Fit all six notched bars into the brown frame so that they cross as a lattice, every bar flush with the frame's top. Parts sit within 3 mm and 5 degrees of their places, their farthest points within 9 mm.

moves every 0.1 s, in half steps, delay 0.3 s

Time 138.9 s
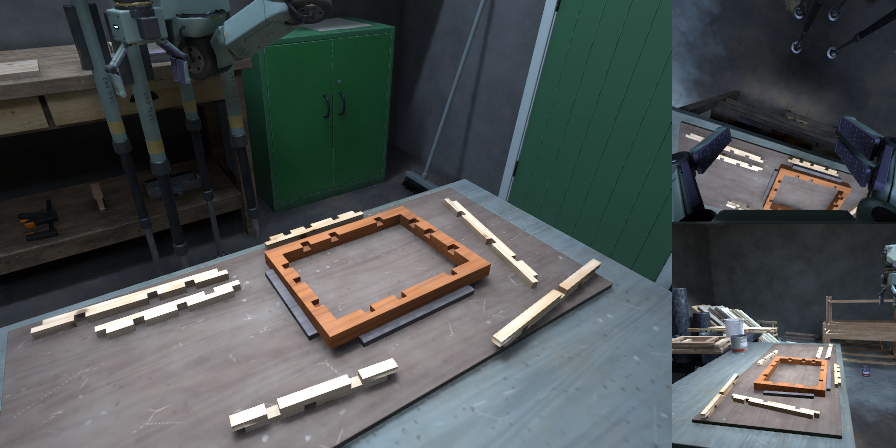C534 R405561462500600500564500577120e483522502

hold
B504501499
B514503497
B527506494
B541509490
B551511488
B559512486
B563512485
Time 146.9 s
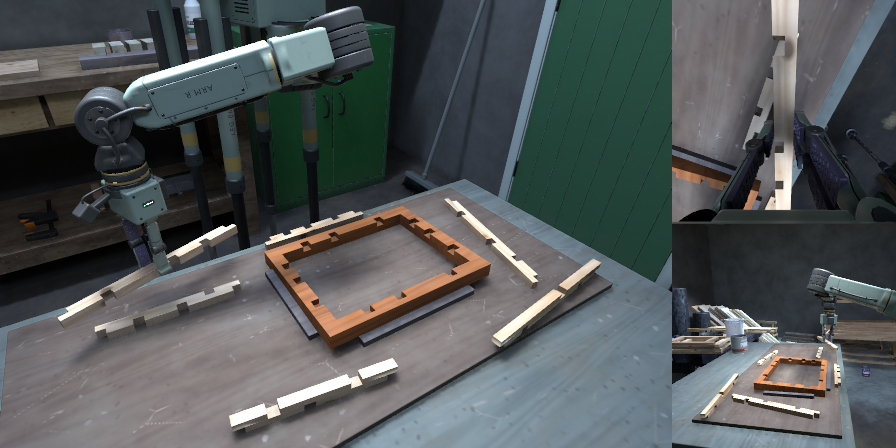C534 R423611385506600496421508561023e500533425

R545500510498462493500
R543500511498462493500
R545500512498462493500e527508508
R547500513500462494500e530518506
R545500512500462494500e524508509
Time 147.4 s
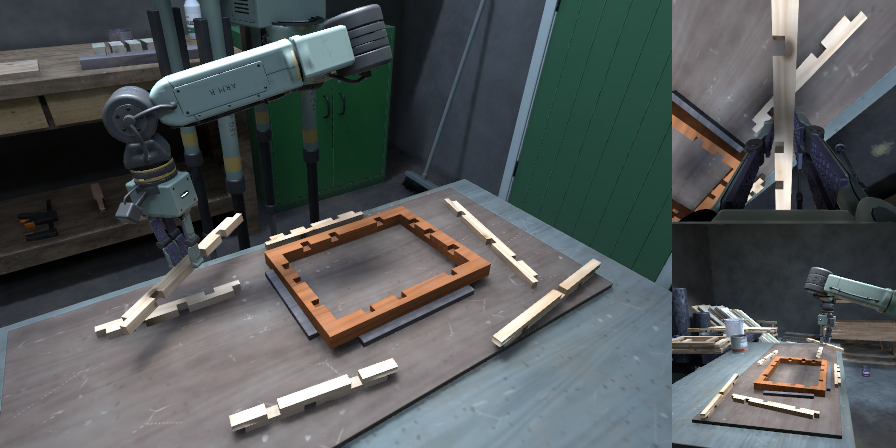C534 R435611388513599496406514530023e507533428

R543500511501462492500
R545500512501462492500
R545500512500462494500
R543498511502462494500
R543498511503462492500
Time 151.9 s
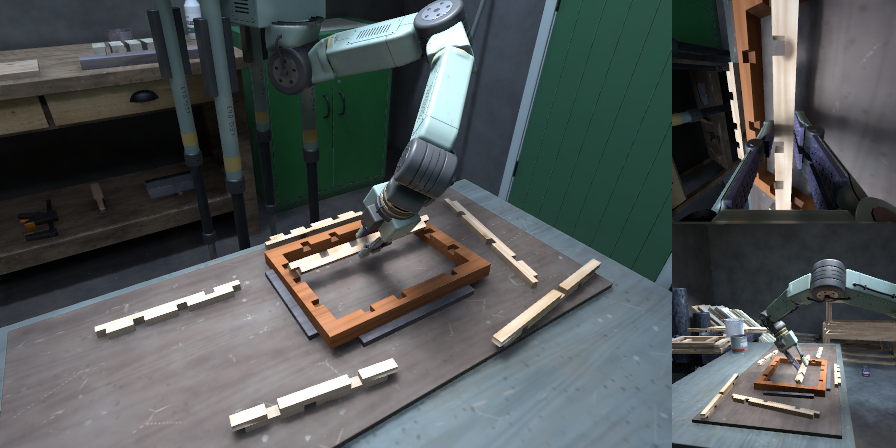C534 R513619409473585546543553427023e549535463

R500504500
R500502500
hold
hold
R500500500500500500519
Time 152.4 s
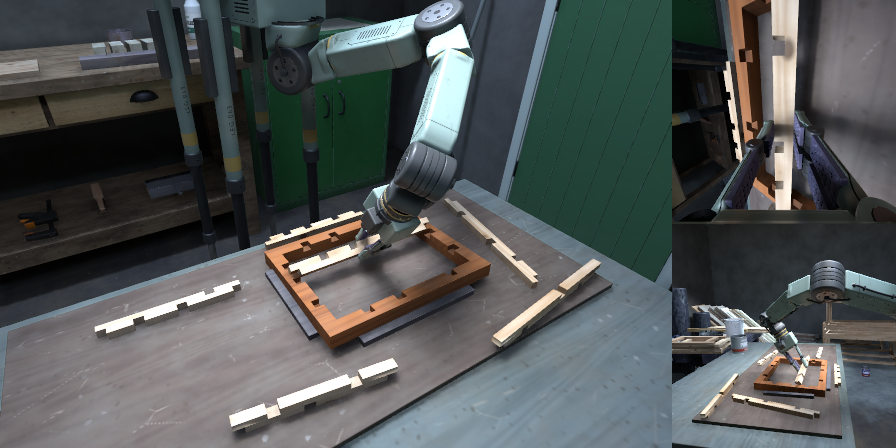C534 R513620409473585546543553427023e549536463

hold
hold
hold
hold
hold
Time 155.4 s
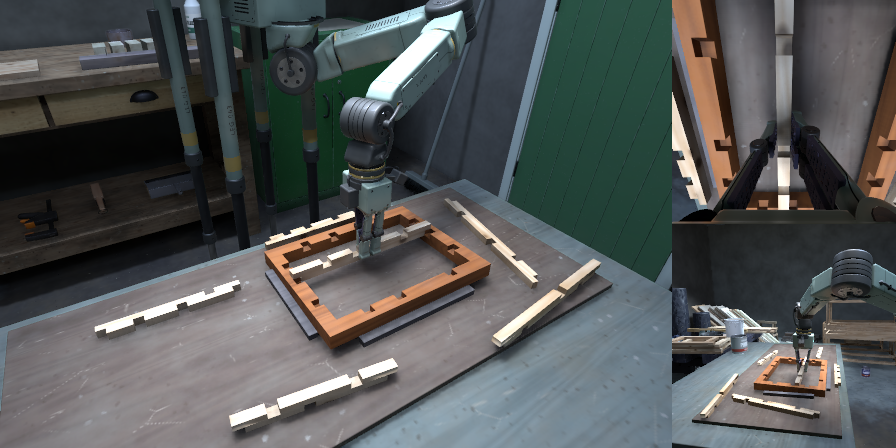C534 R512622410502600496550495414015e557533485

R508498490
R509498486
R507502488
R504502489
R502502494
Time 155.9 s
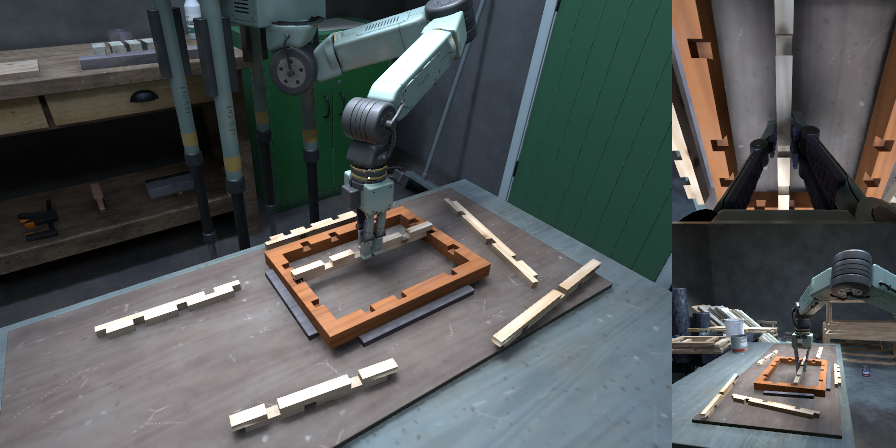C534 R513622409502600496550496414015e557533484

R503504497
R503502497
R501502498
R500506500
R499512502
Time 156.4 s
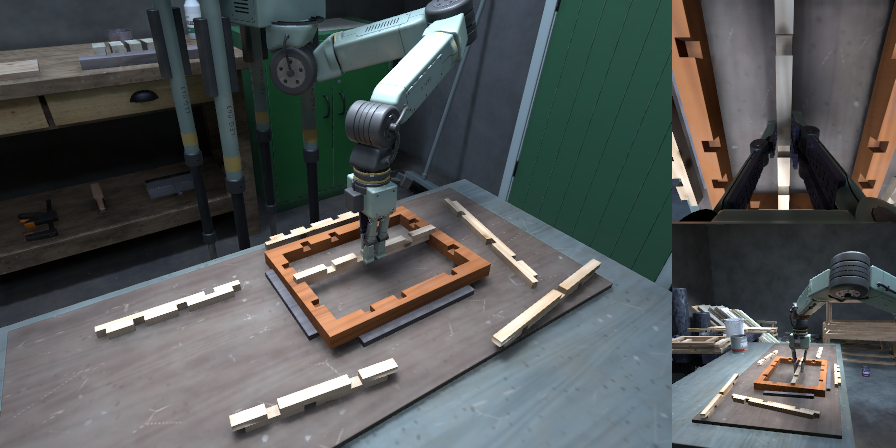C534 R514622407502600496550496414015e557534483

R499514502
R500510500
R500504500
hold
hold
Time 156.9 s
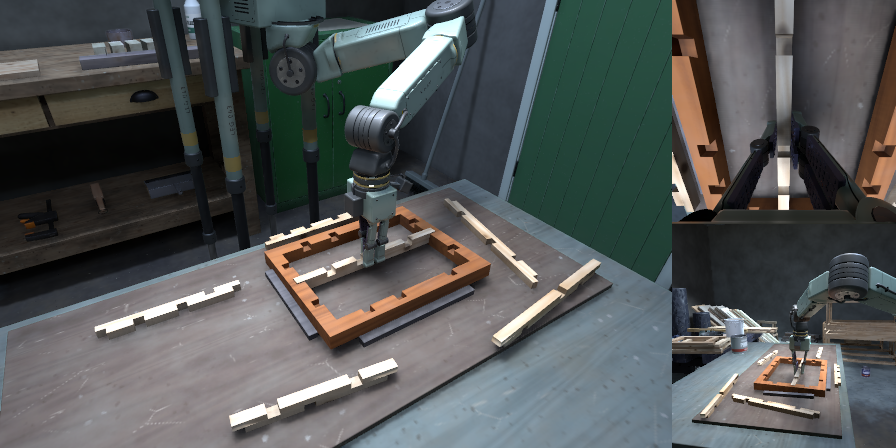C534 R514625407502600496550495414015e557535483

R500502500500500500511
hold
hold
hold
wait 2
R500486500
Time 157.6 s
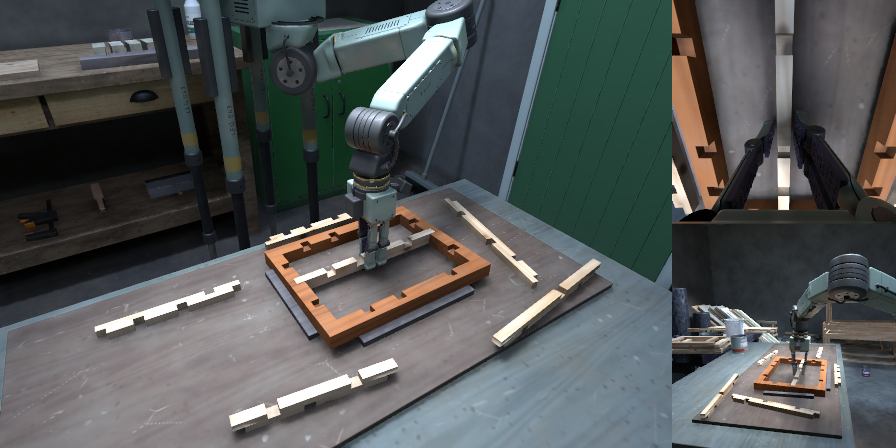C534 R514625407502600496550495414026e558535483

R500464500
R498442489
R492428469500502500500
R483440441502504501500
R478466413502506501500
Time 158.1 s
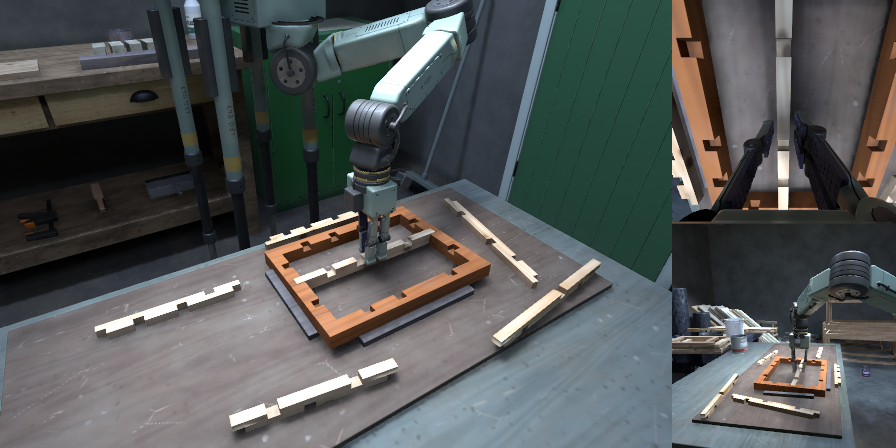C534 R514620407502600496550495414026e557533483

R474492397502506501500
R473500392502506501500
R471502392502506501500
R472502394500506500500
R472502390500506500500
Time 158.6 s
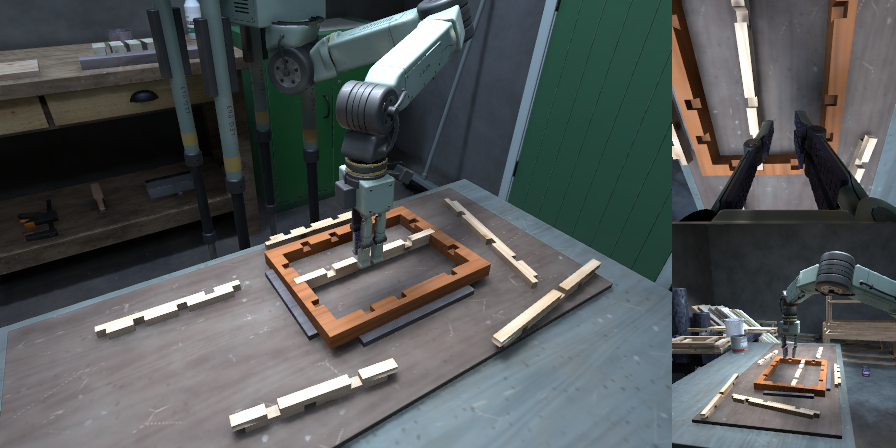C534 R509610387501600498547497412026e551531470

R474502391500506500500
R472502390500506500500
R473508392
R476518402498504499500
R481530419498506499500
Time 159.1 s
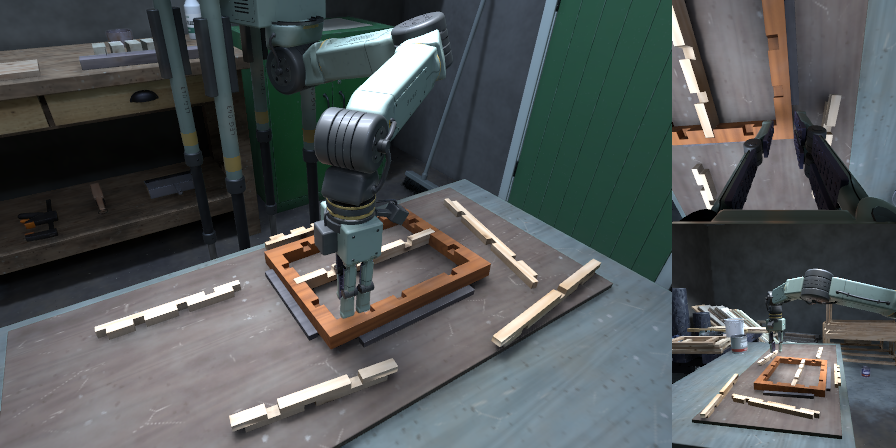C534 R502610359500600500542500409026e536538445

R486540440
R493544461498502499500
R499534480498502499500
R501516492
hold
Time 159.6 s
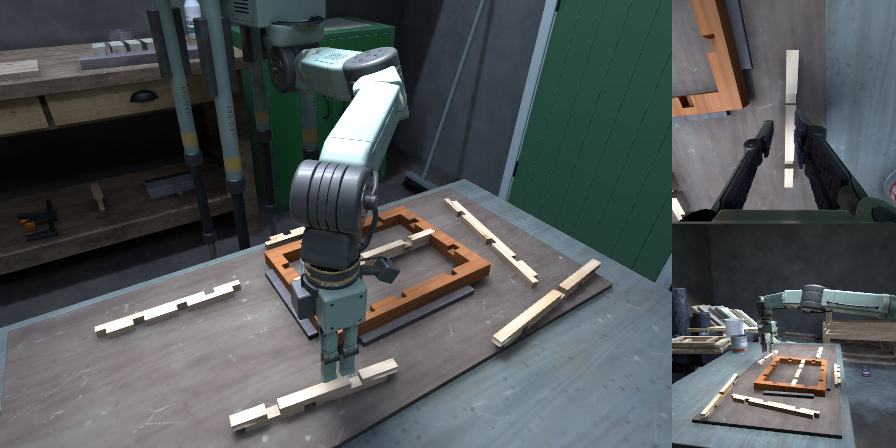C534 R496616338499600501538501408026e514549427

hold
hold
R500516500
R500532500
R498538499
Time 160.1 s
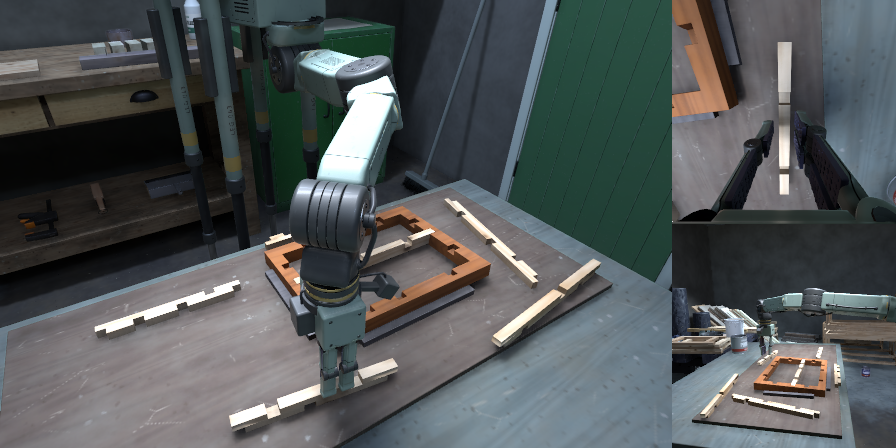C534 R496619336500600500537500407026e511552425

R501528498500500500474
R500516500
R500510500
hold
hold
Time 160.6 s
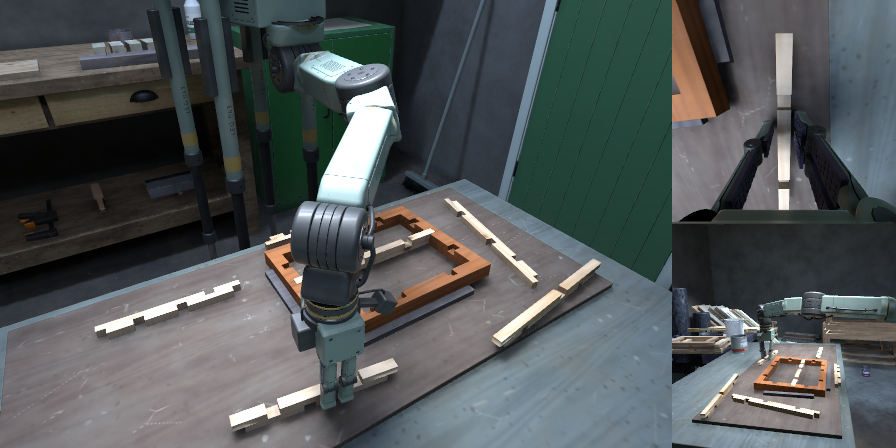C534 R496626336500600500537500407025e511555425

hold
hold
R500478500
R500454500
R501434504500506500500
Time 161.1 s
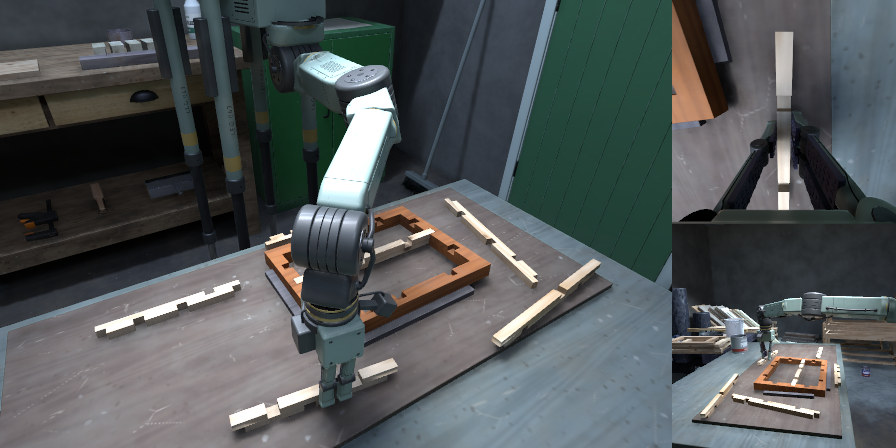C534 R496627336500600500537500407015e511556425

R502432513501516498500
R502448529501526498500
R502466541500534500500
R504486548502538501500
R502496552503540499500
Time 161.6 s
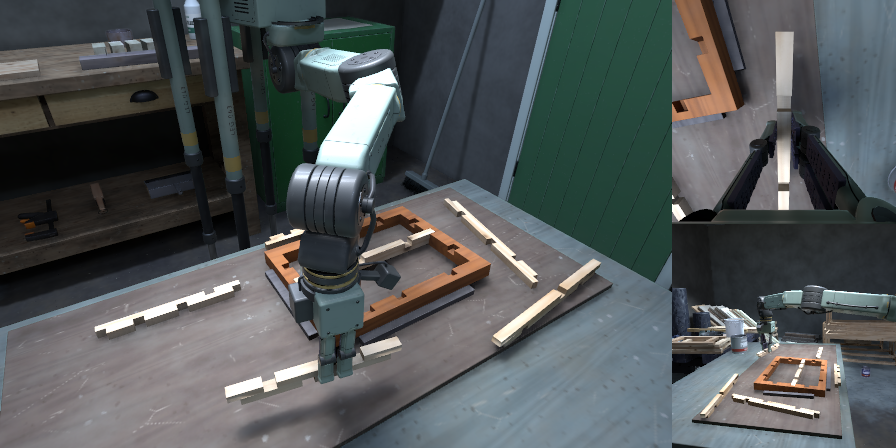C534 R496614338501600500530499405016e513550426

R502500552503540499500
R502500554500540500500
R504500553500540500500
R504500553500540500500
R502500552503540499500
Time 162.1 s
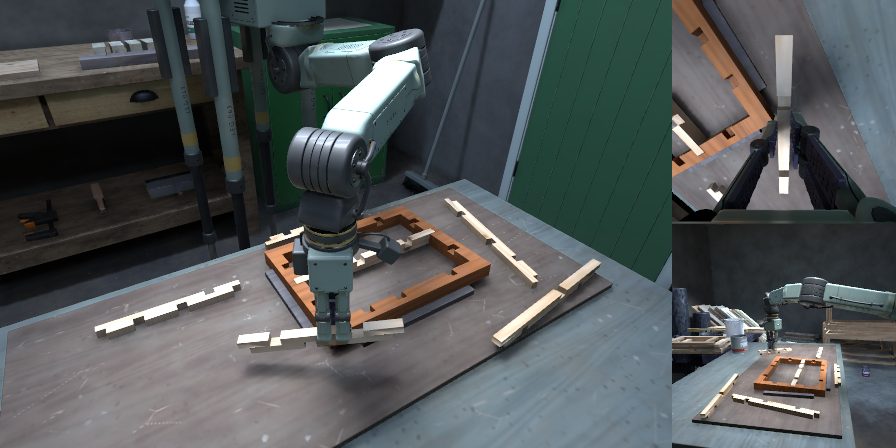C534 R497611351502600500495500400015e526543435

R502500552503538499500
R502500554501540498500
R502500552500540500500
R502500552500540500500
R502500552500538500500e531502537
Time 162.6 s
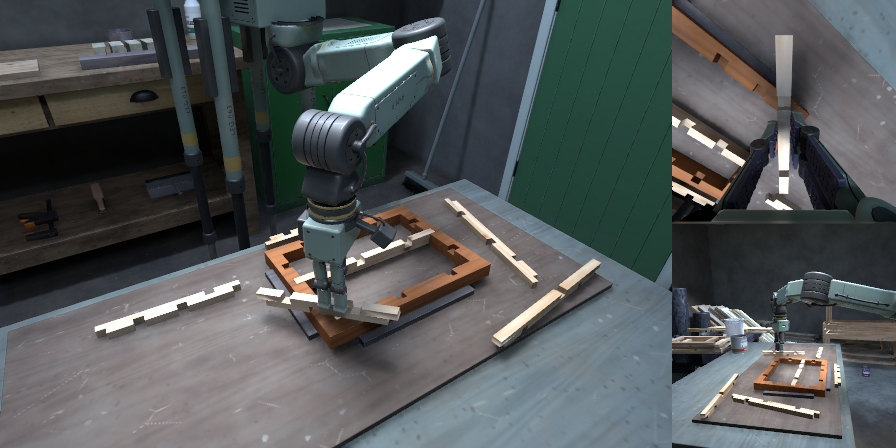C534 R498611365503600499460500408015e536540445

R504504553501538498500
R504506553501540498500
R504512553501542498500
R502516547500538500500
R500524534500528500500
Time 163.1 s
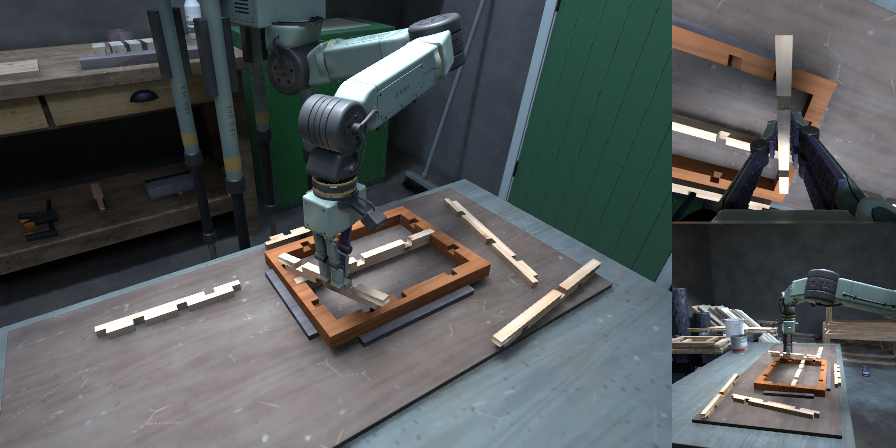C534 R498611379502600497430500428015e545539455

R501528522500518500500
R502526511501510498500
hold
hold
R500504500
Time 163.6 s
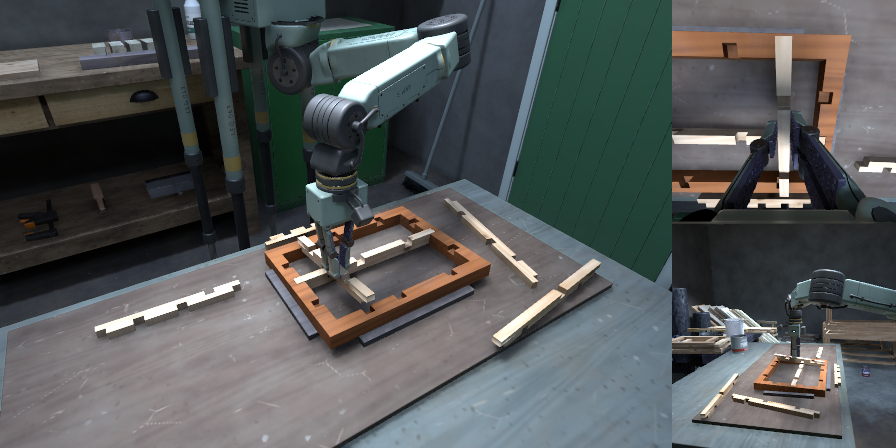C534 R499615388501600497414500449015e550541462

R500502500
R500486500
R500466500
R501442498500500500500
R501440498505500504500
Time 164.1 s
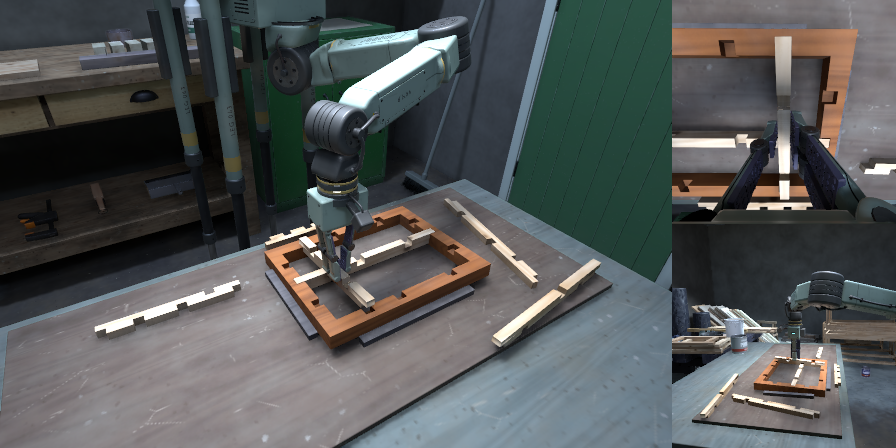C534 R499616388501600497414500450015e550542462

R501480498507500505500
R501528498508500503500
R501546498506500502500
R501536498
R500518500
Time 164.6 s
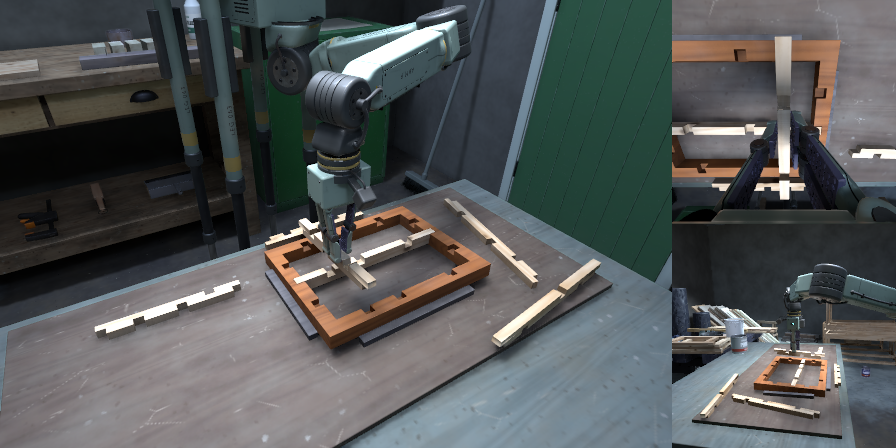C534 R499607388500600500413500450015e550537463

R500508500
hold
hold
R500508500
R502516501
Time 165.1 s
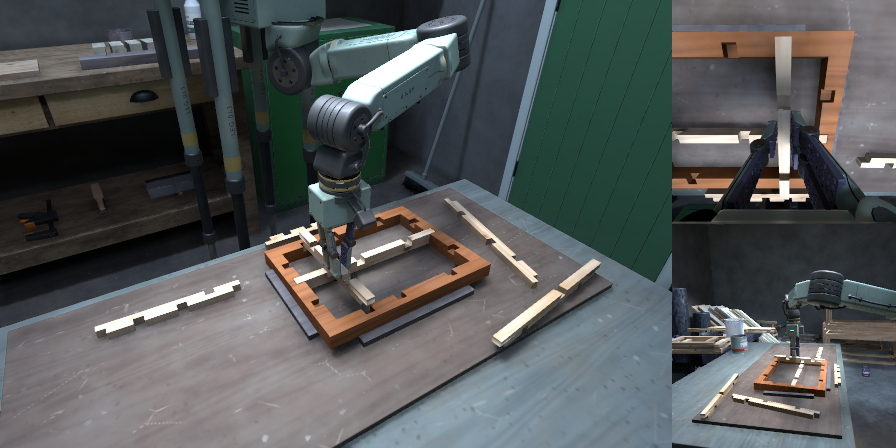C534 R499614388499600501413500450015e550541461

R502518501
R502514501
R502512501
R500510500
hold
R499504497500502500500
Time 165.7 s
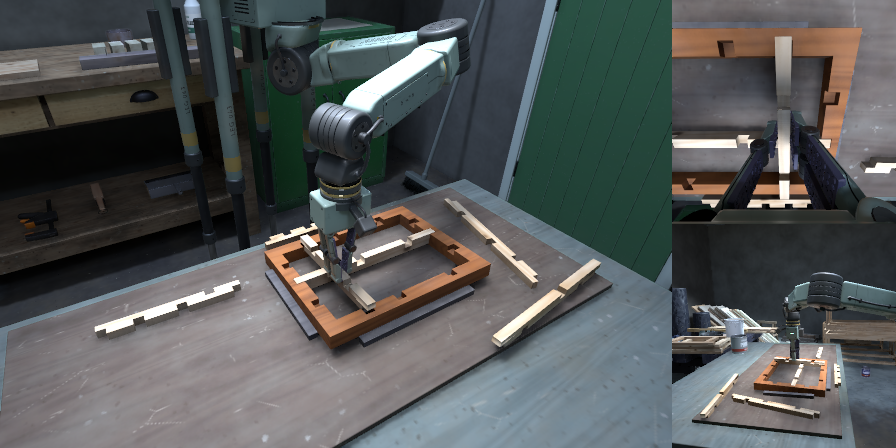C534 R499617388499600501413500450015e550542461

R497502497
R496502499
R498502499
R502506501
R502512501
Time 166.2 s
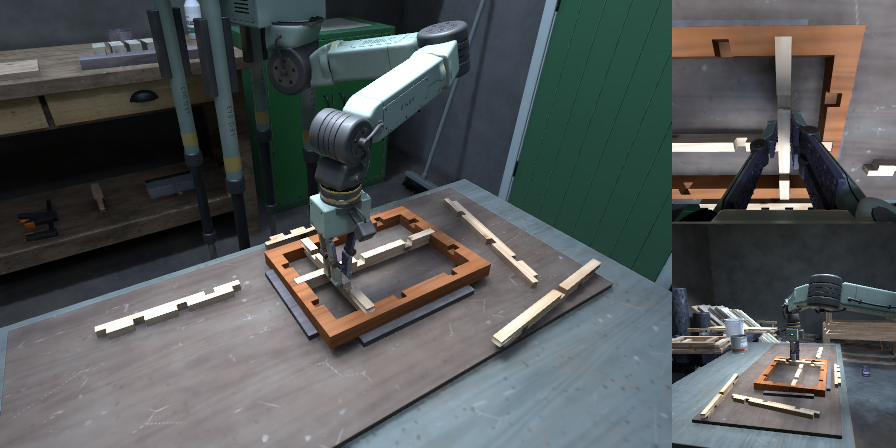C534 R499618388499600502413500451015e550543461

R502516501
hold
hold
R500502500
hold
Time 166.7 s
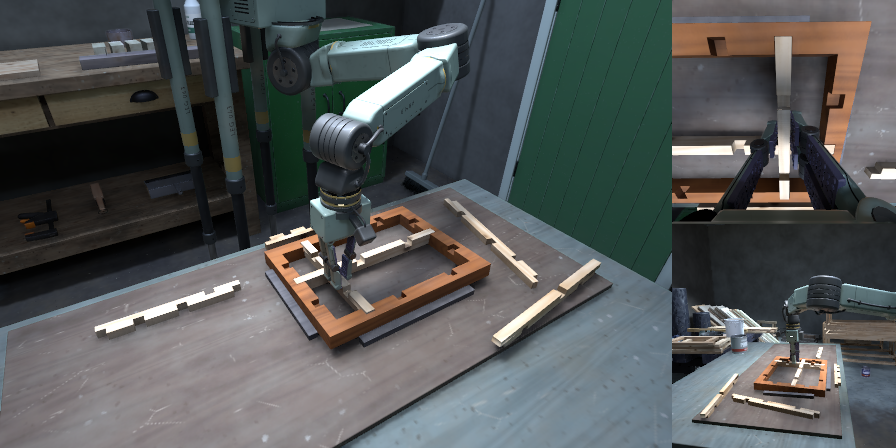C534 R499621388499600502413500451015e550544460

R500502500500500500511
hold
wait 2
R500496500500500500507
R502476501
R507452505500502500500
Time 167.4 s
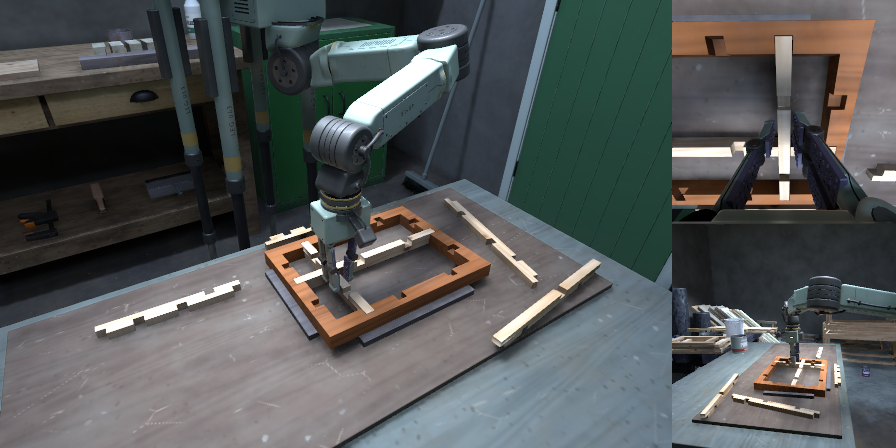C534 R499621388499600502413500451026e550545460

R534446519500504500500
R562454535500506500500
R586472546500506500500
R594490553500506500500
R601500556500506500500e536510589
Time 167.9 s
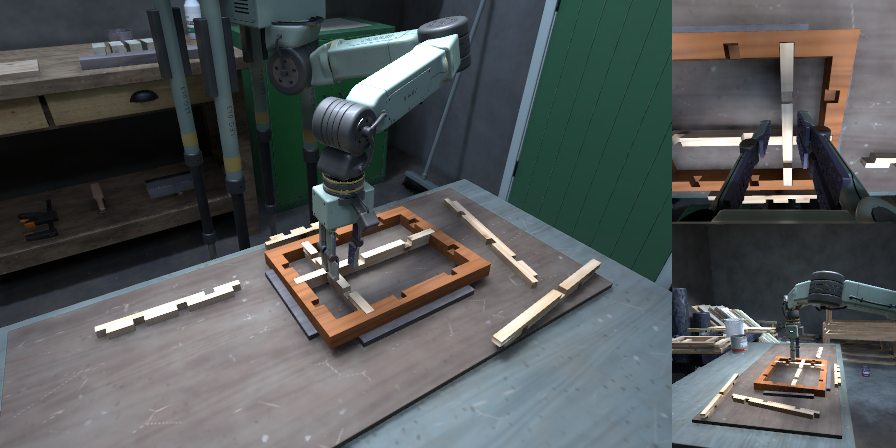C534 R502613389499600502412500452033e551541464

R601502556500508500500
R597502554500508500500
R599500555501506498500
R599500555501506498500
R601500556501508498500
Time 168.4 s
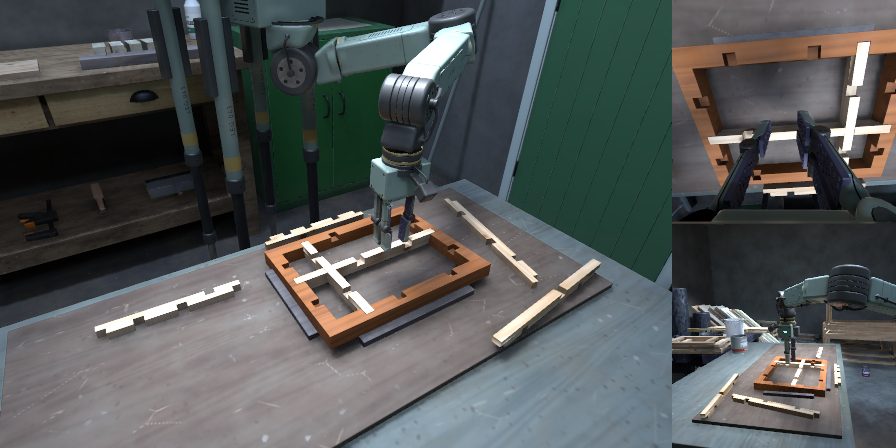C534 R526610403499600501410499457033e560540486

R599500555500508500500
R599500555500506500500
R597506554498506499500
R592514550499506497500
R581530546501506498500
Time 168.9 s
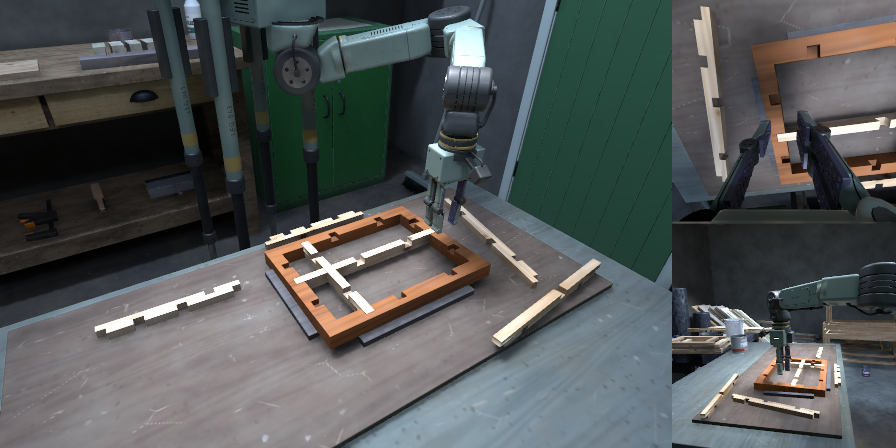C534 R552610417499600501407500464033e563542507

R564544536501506498500
R541550523
R523542513500504500500
R509526503500502500500
hold
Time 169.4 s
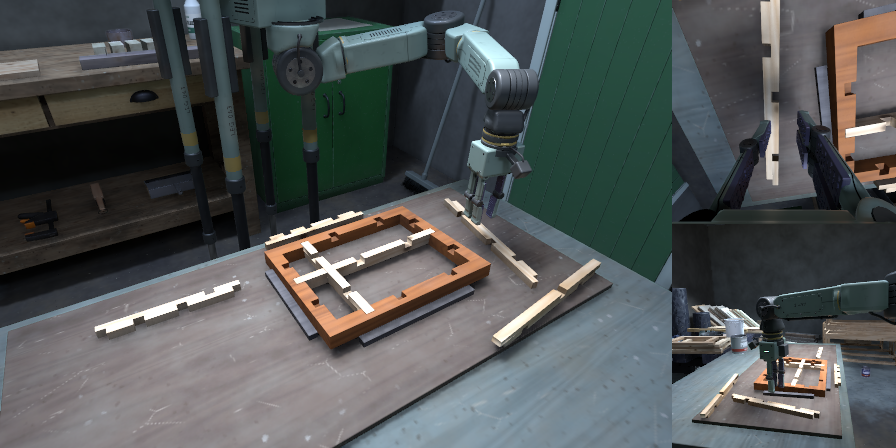C534 R575616430500600500405500469033e563546519

R500500500
hold
hold
hold
R500512500
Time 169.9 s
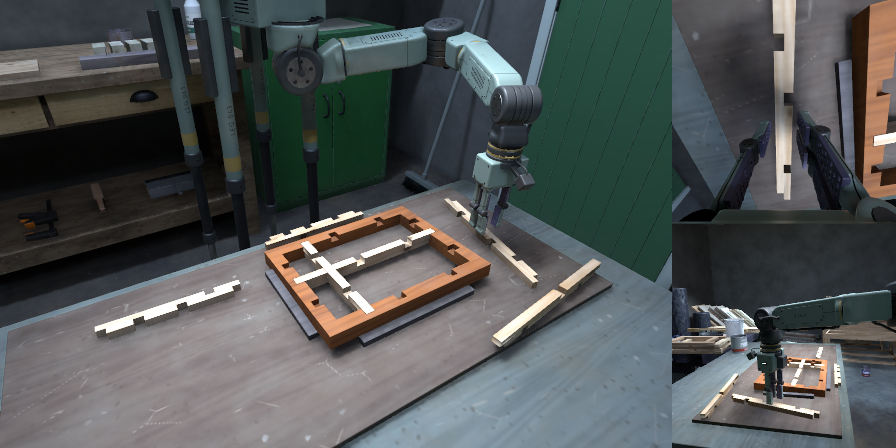C534 R578621432500600500405500470033e563549520

R499524502
R499528502
R500522500500500500467
R500514500
R500508500
R500504500
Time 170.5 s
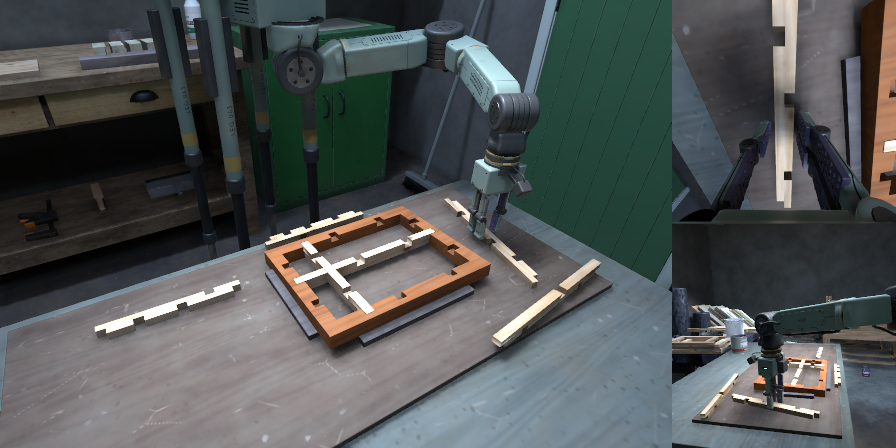C534 R578626432500600500405500470033e564551520

hold
hold
hold
hold
R500482500
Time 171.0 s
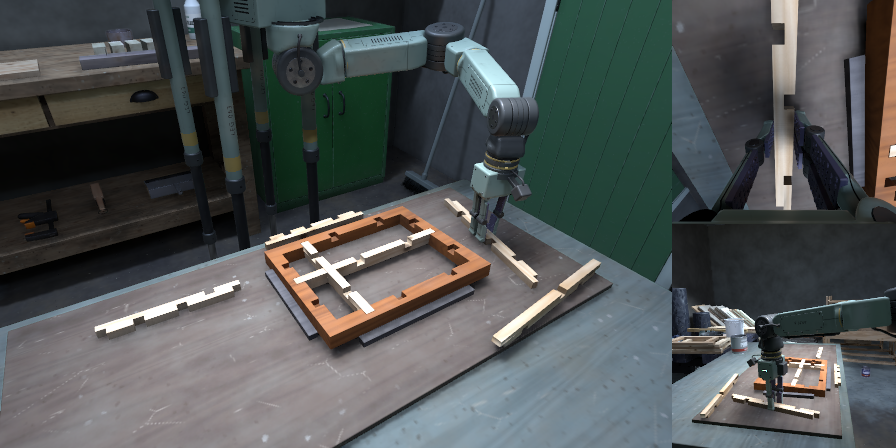C534 R578627432500600500405500470023e564552520

R498460499
R497436497499504502500
R491428495499510504500
R479440486497522508500
R464460476498530512500
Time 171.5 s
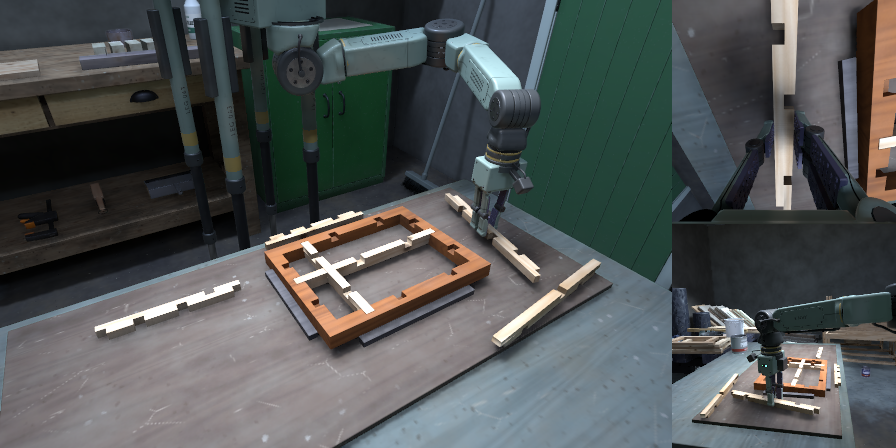C534 R577622432500600500405500470023e564550520

R455482467499534515500
R451494465499534515500
R451500465499534515500
R448500466501534515500
R447502464503534516500
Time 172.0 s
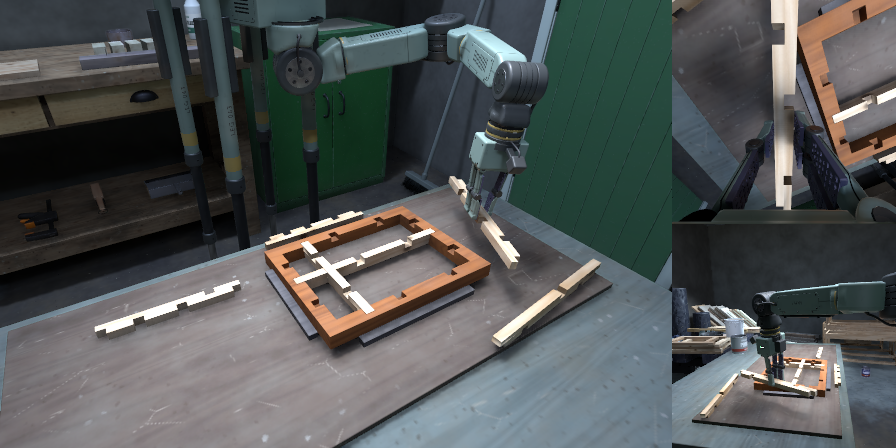C534 R569611426491600500401491493023e563546517

R449500465503534516500
R449500465503534514500
R448500466503534514500
R450500467504534512500
R450498467504534512500
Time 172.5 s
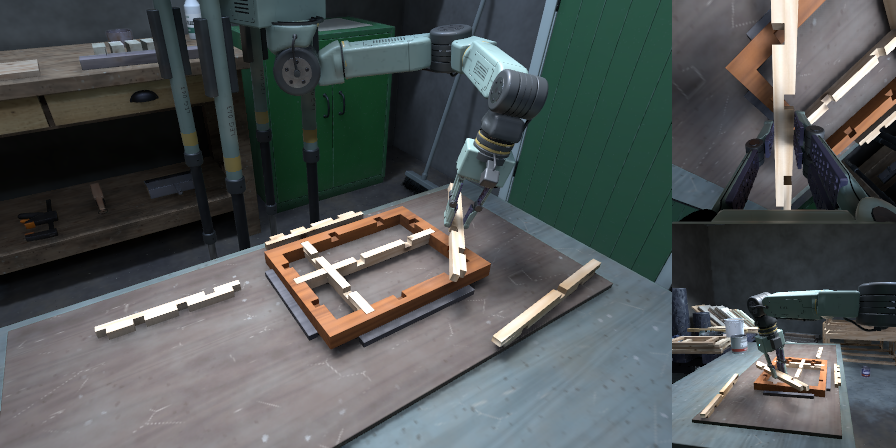C534 R556611417478597506406477523023e564550505

R449498465506534513500
R449500465508534513500
R448502466509534512500
R450500467509534512500e476492425
R450500467509534510500e470480423
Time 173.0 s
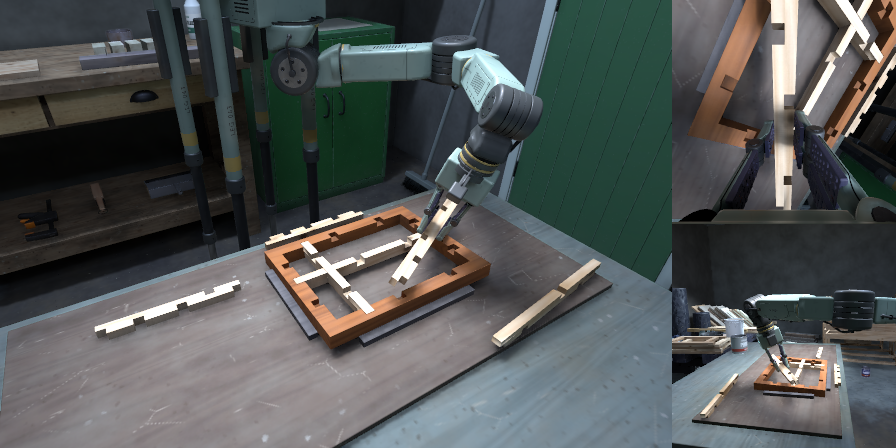C534 R543610408470594519421465550023e563553489

R450502467509536510500e463468421
R452510468510534508500e458470423
R456514469510532508500e456482427
R470520478509524505500
R483526489505516504500
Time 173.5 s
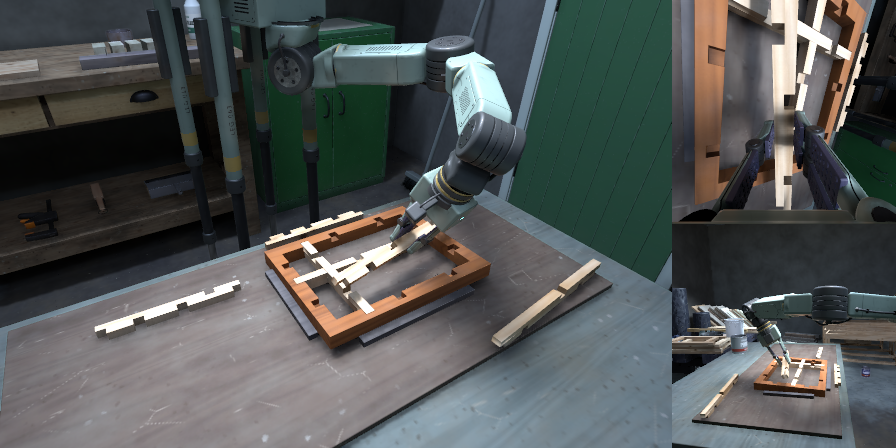C534 R529611399470588537444452568023e556551469

R493518495
hold
R500500500500500500500
hold
hold
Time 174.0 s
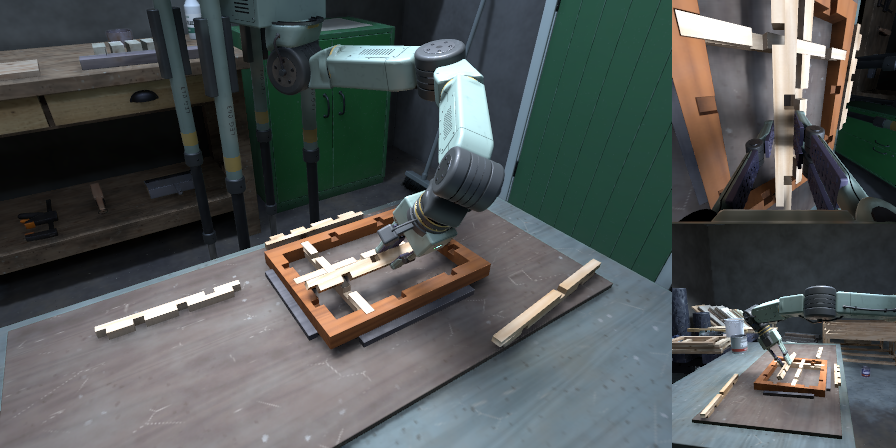C534 R524616395473585546457447573023e548551456

R500506500
R502510501
R503510499
R501508498
hold
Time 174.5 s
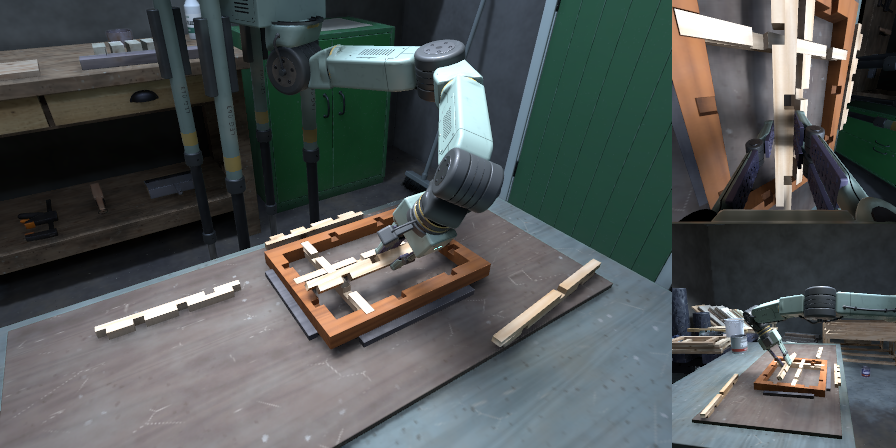C534 R524617395473585546457447573023e548551456

R498504499
R498504499
R498506499
R500508500
R500508500
